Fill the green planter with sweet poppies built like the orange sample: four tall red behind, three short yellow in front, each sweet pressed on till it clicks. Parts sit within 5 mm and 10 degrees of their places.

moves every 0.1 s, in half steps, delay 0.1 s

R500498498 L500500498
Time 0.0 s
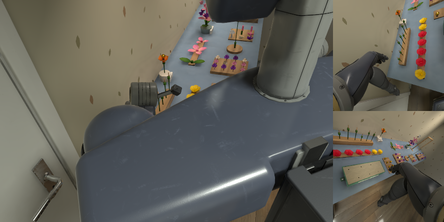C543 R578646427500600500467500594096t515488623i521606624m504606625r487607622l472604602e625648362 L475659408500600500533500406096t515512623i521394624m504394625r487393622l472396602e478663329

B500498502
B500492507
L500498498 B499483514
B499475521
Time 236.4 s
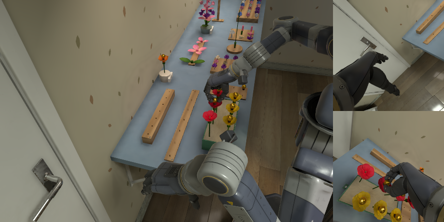C543 R540669443497600499405497532013t514533624i523562625m505562625r490540560l479540554e616627497 L497644331500600500583500445096t515512623i521394624m504394625r487393622l472396602e551657291

R504514499l500500498
R504514499
R504514501
R502504502r500501499l500501499
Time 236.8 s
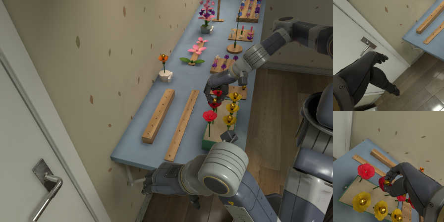C543 R540670443496600499405497532013t514534624i524562625m505561624r490541557l479541552e617628497 L498644330500600500583500445096t515512623i521394624m504394625r487393622l472396602e551657291

R504498501
R502498500
hold
R504498499
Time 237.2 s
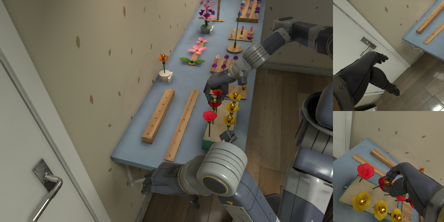C543 R540670443497600499405497532013t514534624i524562625m505562625r490542556l478542551e617628497 L497644331500600500583500445096t515512623i521394624m504394625r487393622l472396602e551657291

hold
hold
R502498500503500495500t503520493i498490497m500490496r499501499
R502496500506500489500t502515495i499492498m500493497
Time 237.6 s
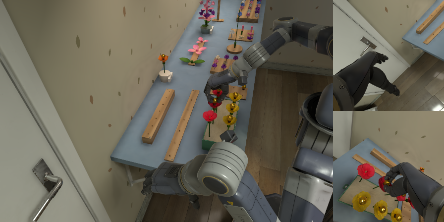C543 R540670443497600499405497532013t514534624i524562625m505562625r490542556l478542551e617628497 L497644331500600500583500445096t515512623i521394624m504394625r487393622l472396602e551657291

R502496500506500487500t502511497i499494498m501494498
R502498500506500487500t501508498i499495499m501496499e473480496
Rt501507498i499496499
R504502501t501506498i499497499m500497499
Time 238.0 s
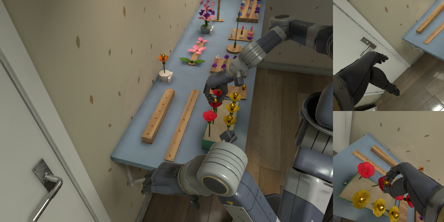C543 R541670443506600504406505532014t515532624i524562625m506562625r490543556l478542551e611624496 L497644331500600500583500445096t515512623i521394624m504394625r487393622l472396602e551657291

Rt501505499i499498499r500500501
R504502499t500504499m500498499
R502502500t500502500i500499500m500499500r501500500
Rt500500499i500501500m500501500r500500499
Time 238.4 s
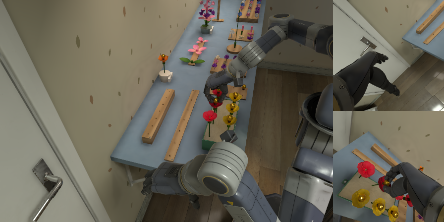C543 R541670444507600504406505533016t515531624i524562625m506562625r490543556l478542551e610624496 L497644331500600500583500445096t515512623i521394624m504394625r487393622l472396602e551657291

Rt500499499i500502500m500503500
Rt500499500i500502500
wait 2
Rr500499502l500499502
Rr500499503l500499503
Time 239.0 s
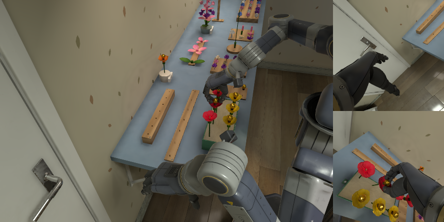C543 R541670444507600504406505533020t515529624i524564625m506565625r490542556l478542551e610624496 L497644331500600500583500445096t515512623i521394624m504394625r487393622l472396602e551657291

Rr500498507l501497504
Rr500499506l501499505
Rt500496500i500504500m500504500
R502496500r500500502l500500503
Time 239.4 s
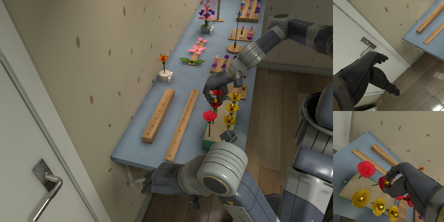C543 R541670444507600504406505533020t515529624i524564625m506565625r490540563l479539556e610624496 L497644331500600500583500445096t515512623i521394624m504394625r487393622l472396602e551657291

R502490500r500500502
R504476499r500500502l500500502
R507460503r500500502
R515444518e514472510
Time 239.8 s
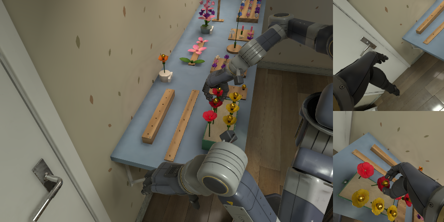C543 R541666443507600504406505533027t515526624i524568625m506569625r490540565l478539559e610623496 L497644331500600500583500445096t515512623i521394624m504394625r487393622l472396602e551657291

R526438534e538466520
R544454560498500502500e579480526
R559476580
R566496589
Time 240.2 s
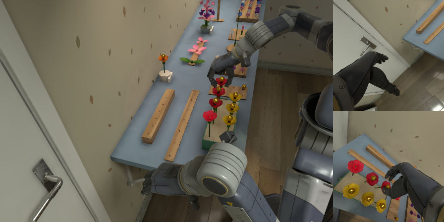C543 R548656453506600504406504533028t515525624i524568625m506569625r490540566l478539559e619617500 L497644330500600500583500445096t515512623i521394624m504394625r487393622l472396602e551657291

R564514589498500502500e640526500
R562528587e637530485
R562536584498500502500e629534470
R559544582e617534459
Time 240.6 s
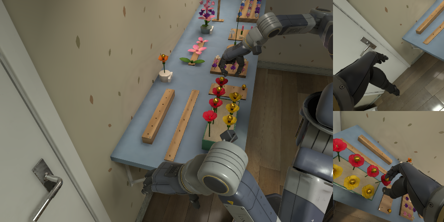C543 R561660473505600503405504532028t515525624i524568625m506569625r490540566l478539559e649623500 L497644331500600500583500445096t515512623i521394624m504394625r487393622l472396602e551657291

R559550580500500502500e604532451
R556556576500500502500e587532448
R554562573498500502500e573530448
R552566571e559526450
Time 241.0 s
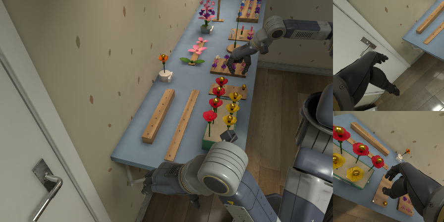C543 R574672490503600502405502532028t515525624i524568625m506569625r490540566l478539559e673630490 L497644331500600500583500445096t515512623i521394624m504394625r487393622l472396602e551657291

R549570567500500502500e546524454
R546576564500500502500e534524460
R544580560500500502500e523526466
R541580552500500502500e514526472
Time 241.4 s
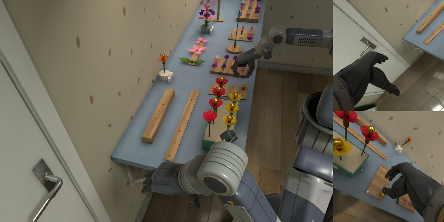C543 R584688505501600501405501532028t515525624i524568625m506569625r490540566l478539559e683636480 L497644331500600500583500445096t515512623i521394624m504394625r487393622l472396602e551657291

R535576543e505526479
R525560531500500502500e500518488
R515538520e497514492
R507518509500500500500
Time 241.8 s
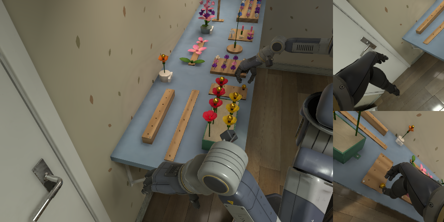C543 R590702514500600500405500532028t515525624i524568625m506569625r490540566l478539559e685641475 L497644331500600500583500445096t515512623i521394624m504394625r487393622l472396602e551657291

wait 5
R500498498
hold
hold
hold
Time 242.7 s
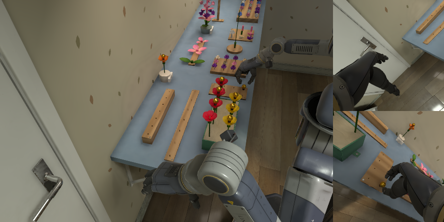C543 R590704515500600500405500532028t515525624i524568625m506569625r490540566l478539559e685642474 L497644331500600500583500445096t515512623i521394624m504394625r487393622l472396602e551657291

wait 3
R502512498
R502524498
R502528500
R504522499
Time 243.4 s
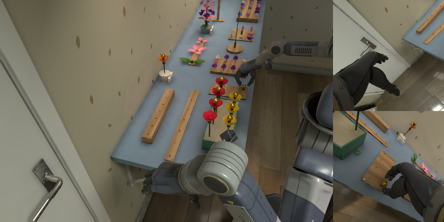C543 R591708515500600500405500532028t515525624i524568625m506569625r490540566l478539559e684643474 L497644331500600500583500445096t515512623i521394624m504394625r487393622l472396602e551657291

R502512498
hold
hold
R502498500t500505500i500497500m500496500
Ri500496500m500495500
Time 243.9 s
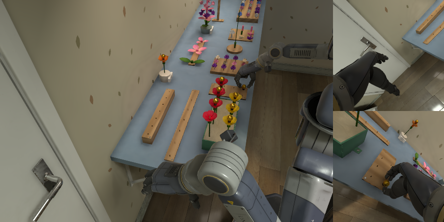C543 R591710514500600500405500532028t515525624i524568625m506569625r490540566l478539559e684645473 L497644331500600500583500445096t515512623i521394624m504394625r487393622l472396602e551657291

Rt500505500m500495500
Rt500505500i500496500m500495500
Rt500505500i500496500m500495500
Rt500500499i500496500m501500500
